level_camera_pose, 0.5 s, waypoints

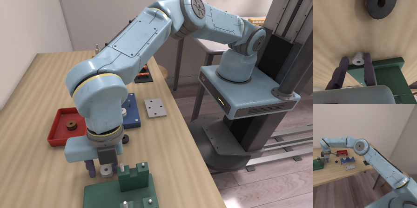R -84 369 214, 4 99 -17, 98 0 22, 37. Base. Camera 384, 2 64 77, 100 -4 0
R479592304504599483598500522037 B500500500

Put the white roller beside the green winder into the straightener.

R479592304504599483598500522020
